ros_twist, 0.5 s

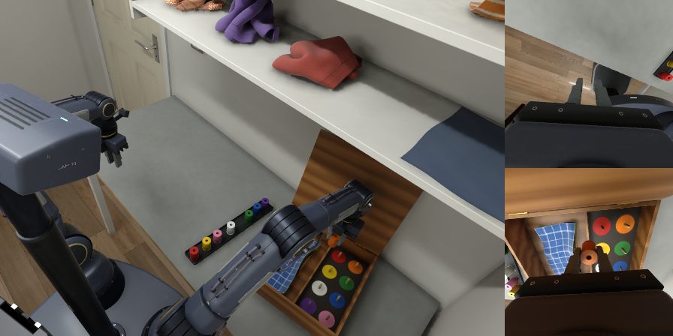R 552 -428 945, 0 0 -100, -13 -99 0, 28. L 361 317 1042, 0 0 -100, 0 -100 0, 23. Base. Camera -142 -393 1835, 65 28 -70, 48 -87 10

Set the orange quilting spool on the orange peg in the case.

right_twist: {linear: {x: 0.018, y: -0.164, z: -0.027}, angular: {x: 0.00, y: 0.00, z: 0.00}}
right_gripper: {position: 0.024}
left_twist: {linear: {x: 0.000, y: -0.001, z: 0.000}, angular: {x: 0.00, y: 0.00, z: 0.00}}
left_gripper: {position: 0.023}
cmd_vel: {linear: {x: 0.000, y: 0.000}, angular: {z: 0.000}}
